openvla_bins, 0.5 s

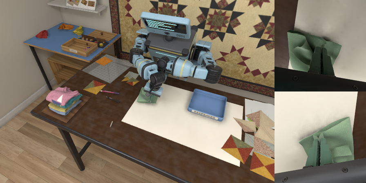R 88 46 1216, -16 60 78, -93 -36 9, 4. L 120 -27 1293, -24 78 58, 93 36 -9, 2. Base. Camera 900, -1 -74 -68

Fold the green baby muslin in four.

130 134 133 126 132 120 31 129 135 134 126 132 121 40 128 128 128
